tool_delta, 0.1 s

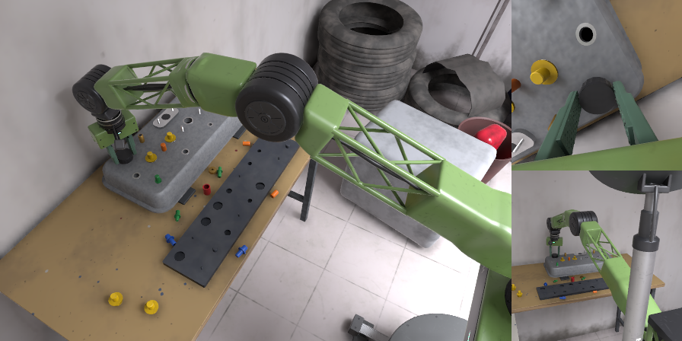R -369 834 731, -1 100 0, -76 0 -65, 44. Camera 933, 0 77 63, 100 0 0

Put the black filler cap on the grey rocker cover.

R500500501500500505491
